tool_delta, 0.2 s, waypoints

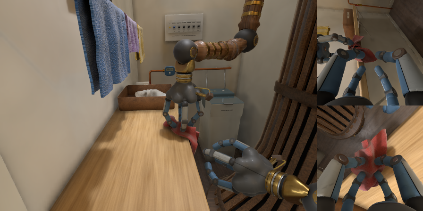R 86 312 582, -2 100 0, -100 -2 3, 43, tips 0 -32 179, 30 0 179, 0 31 178, -33 0 178. L 177 371 448, -50 25 83, 71 66 23, 46, tips 0 33 179, 33 0 179, 0 -33 179, -33 0 179. Base. Camera 1202, -1 36 93, 100 3 0

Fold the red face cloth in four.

R500498501500500500501t500500500i500500500m500500500r500500500 L497500508502504501499t500499500i500500500m500500500r500500500 B500500500
